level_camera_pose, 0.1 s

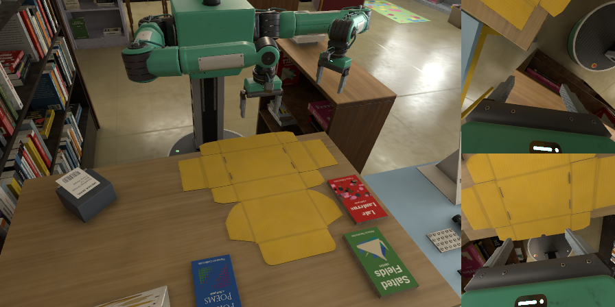R 113 567 837, 0 100 0, -97 0 -25, 107. L 404 575 1042, 3 100 -4, -62 5 78, 93. Base. Camera 750, 2 67 74, 100 -3 0
R528642459500600500403500475107 L601644510503600496438505578093 B500500500

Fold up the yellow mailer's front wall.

R527647455500600500403500475107 L591649506504600492444509582091
